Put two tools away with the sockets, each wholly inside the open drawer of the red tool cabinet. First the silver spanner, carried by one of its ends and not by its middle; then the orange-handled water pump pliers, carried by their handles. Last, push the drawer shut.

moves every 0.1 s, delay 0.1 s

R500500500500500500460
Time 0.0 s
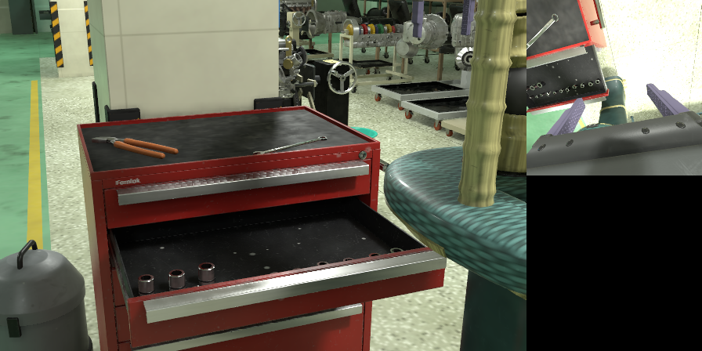C518 R597531588499600500595501533110e597450512

R493503500500503500460
R483509501501507500460
R471515503501511500460
R462520504502514500463
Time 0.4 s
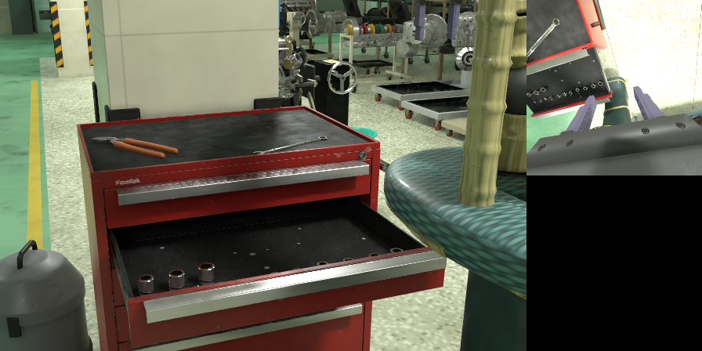C518 R594533588499600501596500528066e596450513

R457523505502517501500
R456523505503518501500
R456523505503518500500
R455523504502517500500
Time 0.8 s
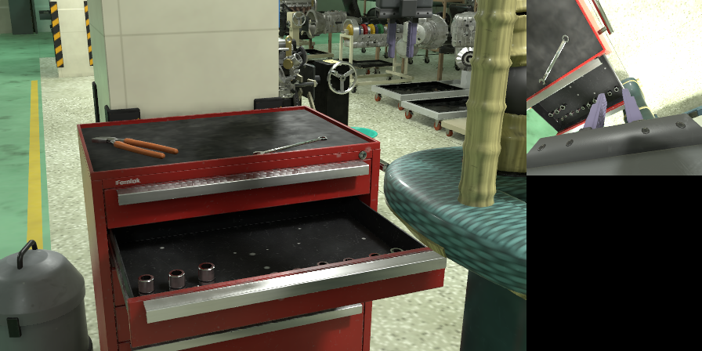C518 R574544590500600504600500501029e590452517

R455524504502518500500
R456524505503518500500
R456523505503518500500
R455523504502518500500
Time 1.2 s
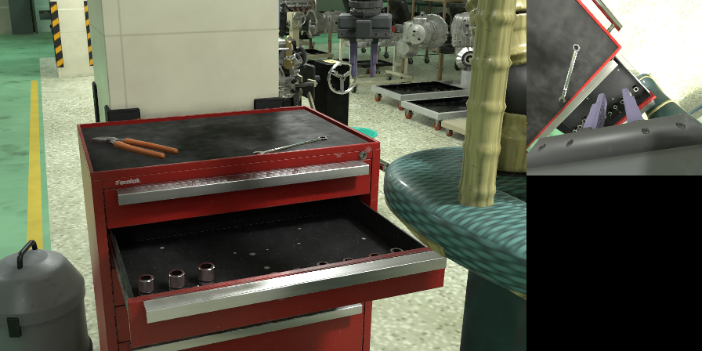C518 R555554593502600507597500474029e580457524

R455524504502518500500
R456525504502518499500
R456525504502517499500
R456526504502516499500
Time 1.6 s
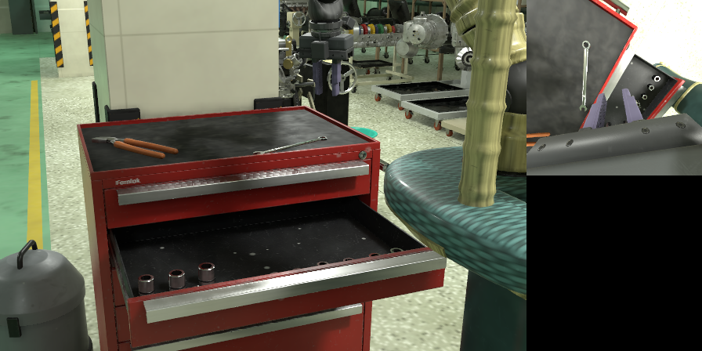C518 R535565594506600508586499449029e565464530

R457528504502516500500
R458529504502515500500
R460530504502513499500
R462531503501511499500
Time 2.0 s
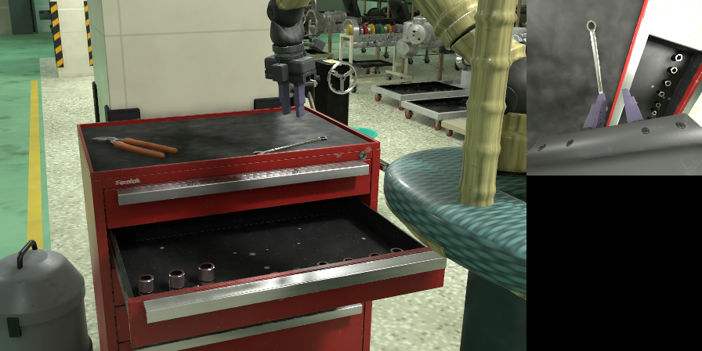C518 R517577596509599509572500431029e549476534

R469528502501508500500
R478521502501505500500
R488512501501503500500
R495504500
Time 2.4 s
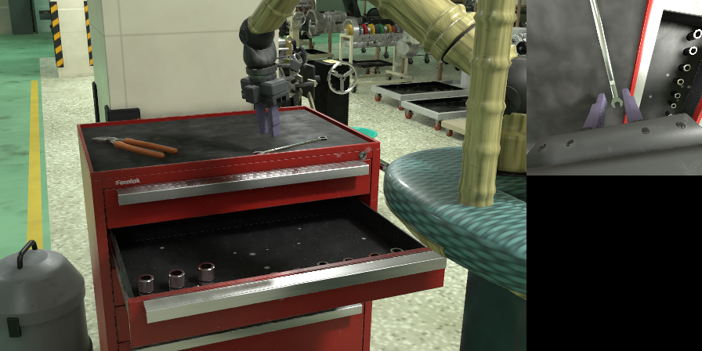C518 R505588597511599508564499423029e538489537

R499500500
hold
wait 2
R499508499
R497516499
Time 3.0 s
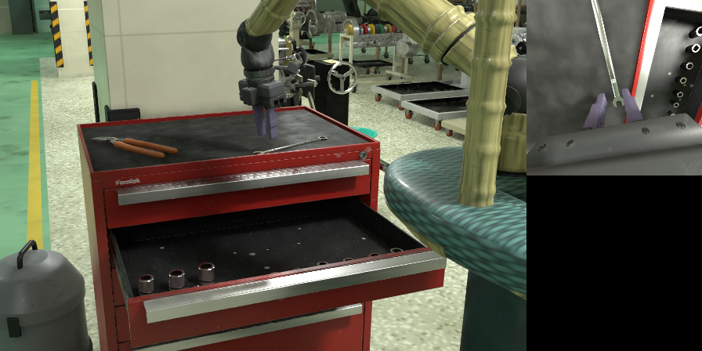C518 R504589598511599509564500423029e537490537

R497518499
R499515499
R501512499
R500510500
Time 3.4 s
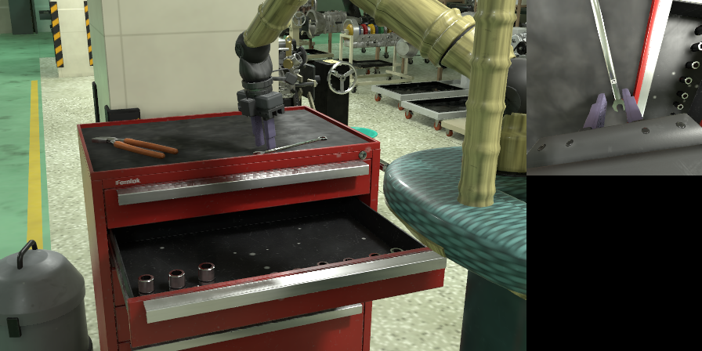C518 R503595597511599509564500423029e534494538

R500507500
hold
hold
R500501500500500500471
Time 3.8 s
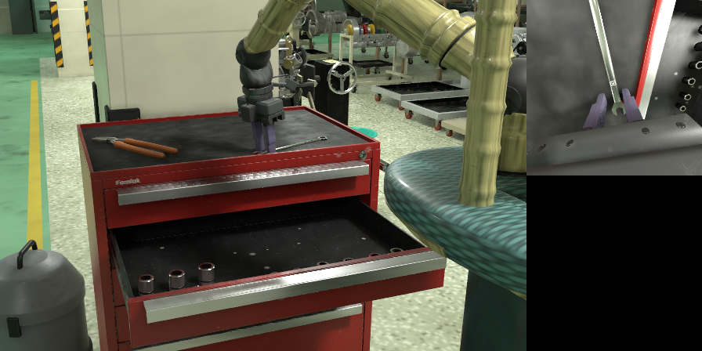C518 R503598597511599509564500423029e534496539

hold
hold
hold
hold
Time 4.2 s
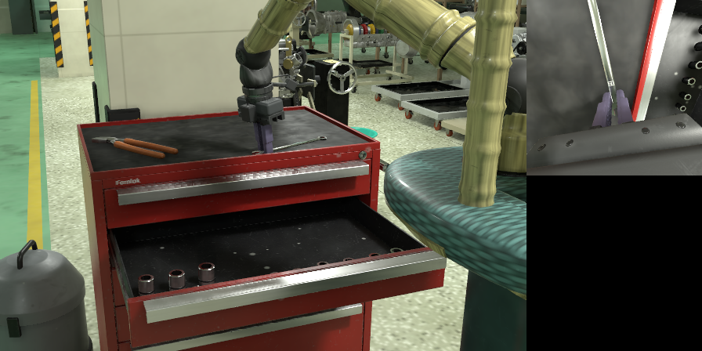C518 R503598597511599509564500423010e534496539

hold
R501489500
R501476499
R504463493
R509458484500499500500
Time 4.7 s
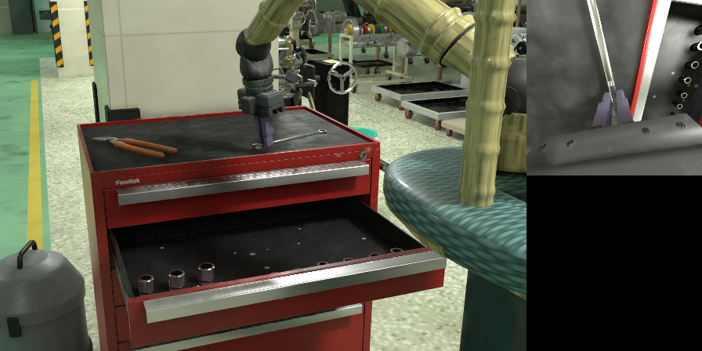C518 R503592597510599509564500423010e535493538

R516467472
R523482462500499499500
R525495456500498499500
R526502455
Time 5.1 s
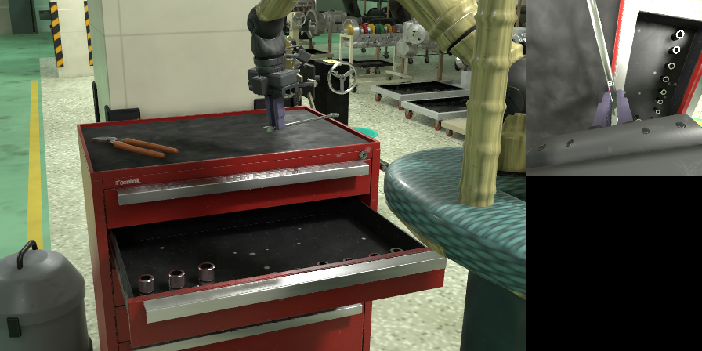C518 R511580584510599509565500424010e541478528

R526510457499498500500
R524518459
R521527463500499499500
R518535468500499499500
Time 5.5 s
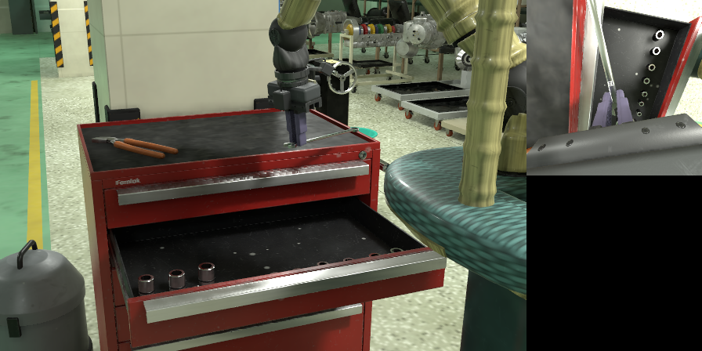C518 R521586565510599509567500426010e546469518

R513542476
R509546485500499500500
R505548491
R503546495
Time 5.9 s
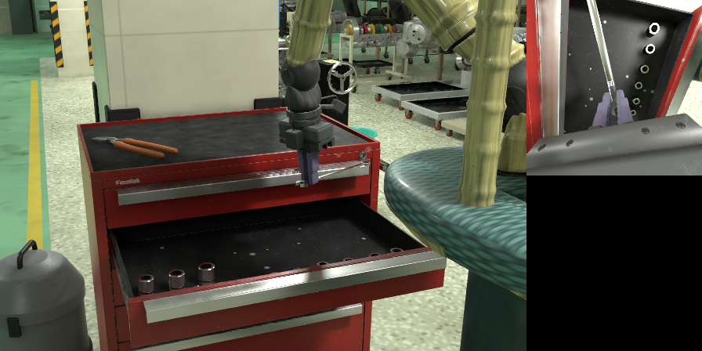C518 R527605556510599509568500427010e539475519

R501536498
R500525500
R500512500
hold
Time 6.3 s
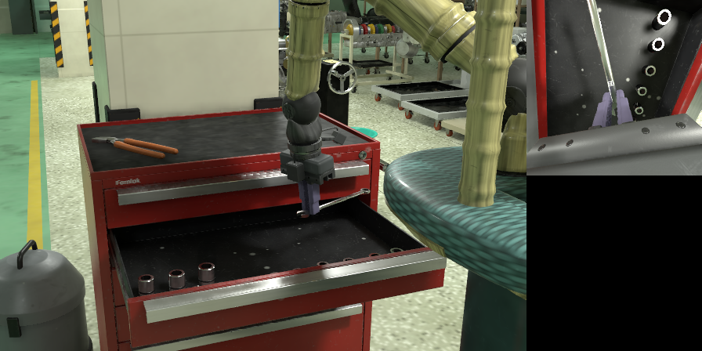C518 R527620555510599509568500427010e532487526

hold
hold
hold
R500509500
R500520500
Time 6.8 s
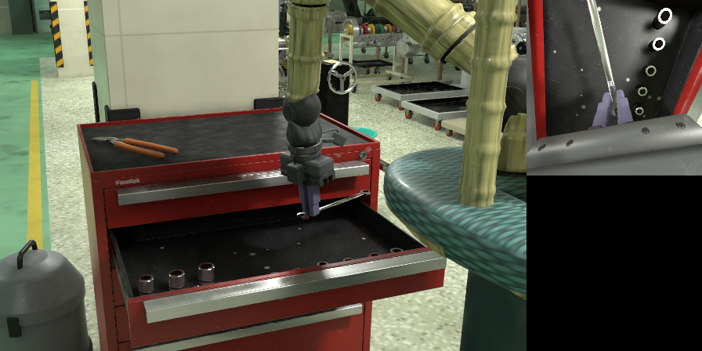C518 R527620555510599509568500427010e531487526

R500532501
R499539501
R499540500
R500536499
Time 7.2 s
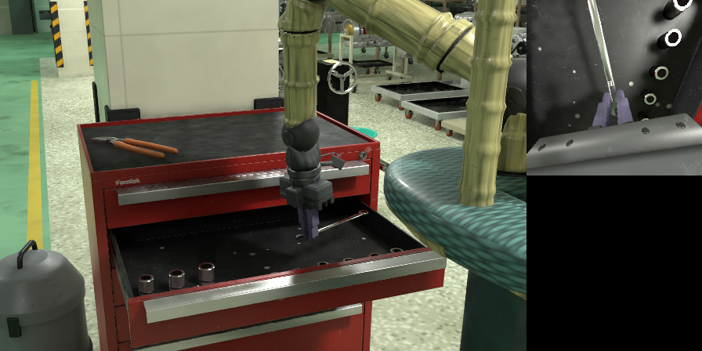C518 R527635556510599509568500427010e526498531

R500528500
R500520500
R501515500
R501512500
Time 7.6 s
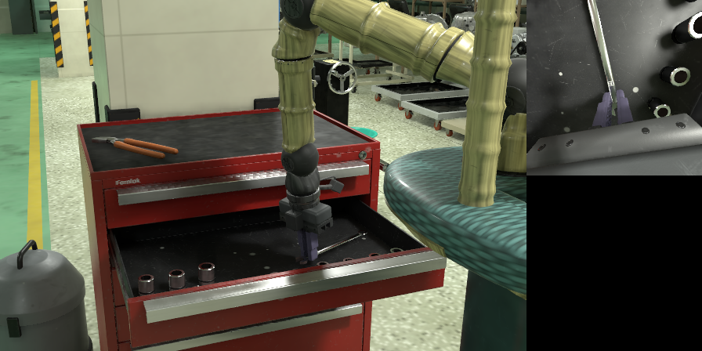C518 R527647555510599509568500427010e523510535

R500507500
hold
hold
R500500500500500500540
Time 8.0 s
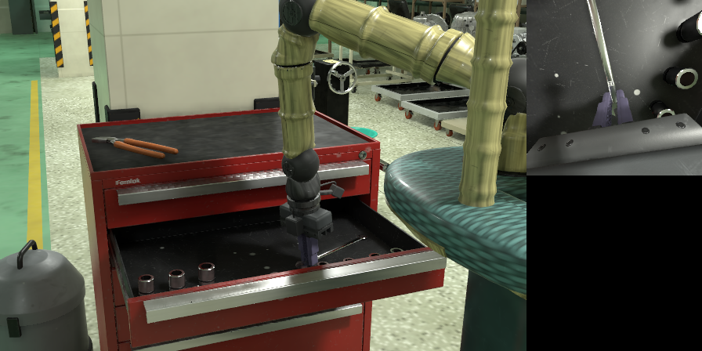C518 R527649556510599510568500427010e522513535

R500497500500499500540
R500487499500498500540
R500475499500498499531
R501462500501497499500
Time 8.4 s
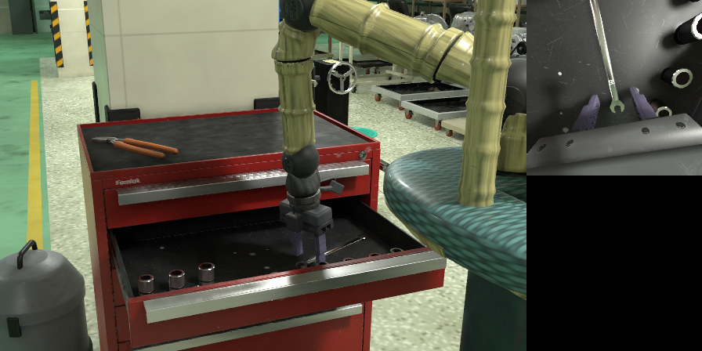C518 R527645556510599510569500428065e522511535

R501452501501496499500
R500446500501495499500
R500445500501495499500
R499446501501494499500e522456478
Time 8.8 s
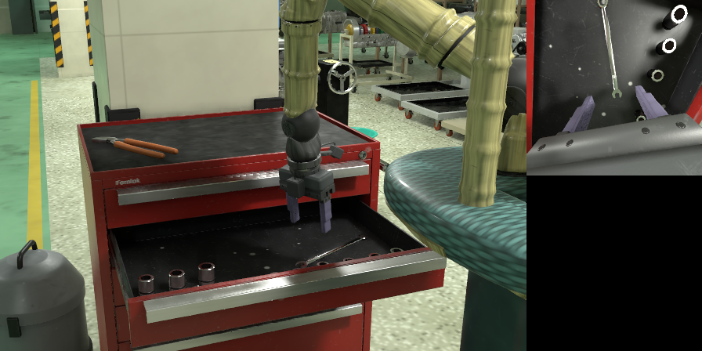C518 R527624556510599512574500432073e527494527

R498446502501494498500e524460478
R493447505502492498500
R487449508503489497500
R479456512504485497500
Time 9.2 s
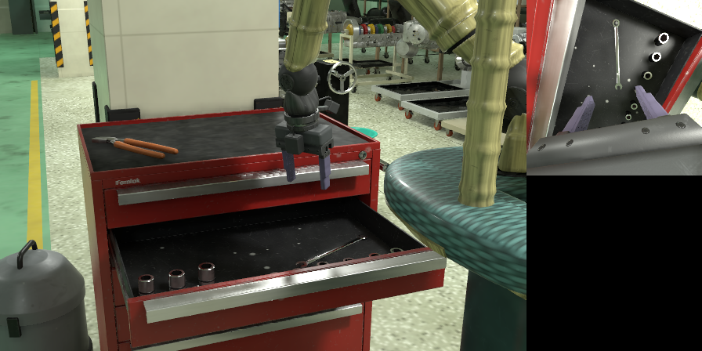C518 R525601557511598516581501441073e537476517

R472464515504483497500
R469474517504483497500
R466482518505483498500
R465489519505482499500
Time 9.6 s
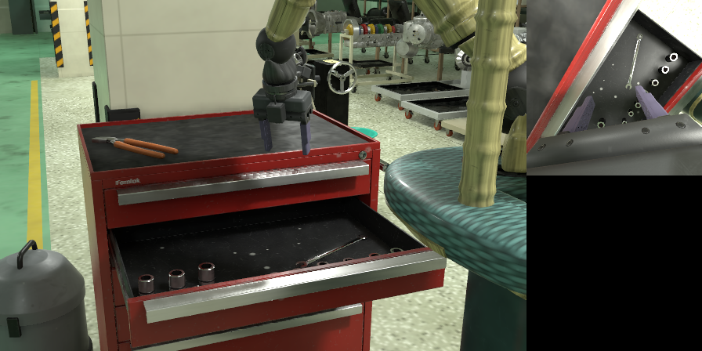C518 R513587564510597524593500463073e540470510

R464493519505482499500
R464497519505482499500
R462500519506482500500
R462502519506482500500
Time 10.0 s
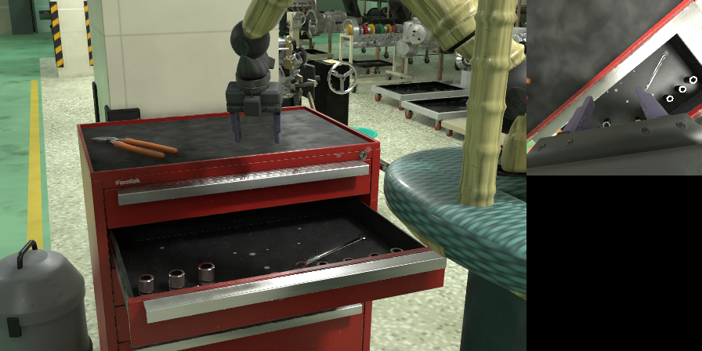C518 R497584572504594533599500489073e536474512

R463502519505482500500
R462501519505482501500
R462501519505483501500
R462502519505482502500
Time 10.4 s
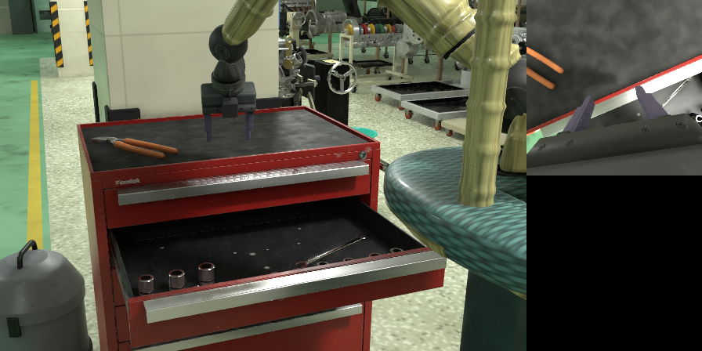C518 R481585581494591540599500516073e531481516

R461502518505482502500
R462501518505482502500
R461501518505482503500
R461501518505482503500
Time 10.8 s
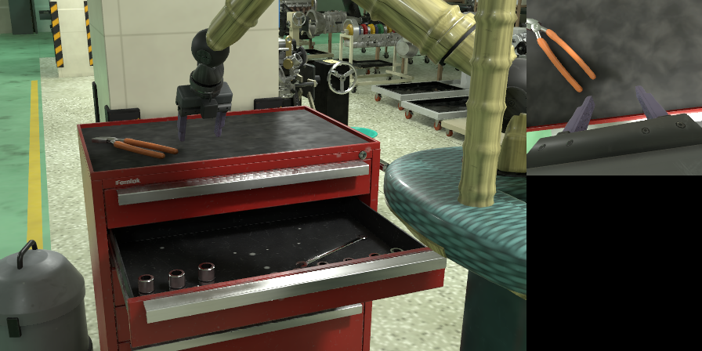C518 R464586589481588543591499542073e528489523

R461501518505482503500
R461502517504482504500
R461502516504482504500
R463501517504483504500
